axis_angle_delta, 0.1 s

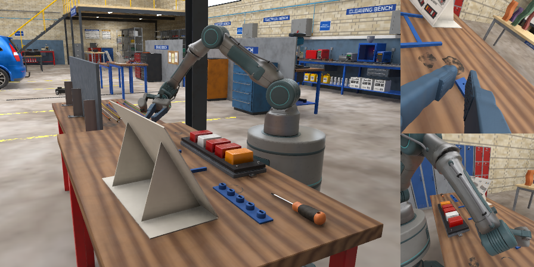R 510 -379 967, 70 57 -42, 66 -74 10, 18. Base. Camera 1087 1058 1301, -50 -83 -25, -86 51 1

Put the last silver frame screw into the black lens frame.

position: 4.8 -3.7 -0.9; rotation: 0.19 0.03 -0.98 4.1
base: 0.0 0.0 0.0
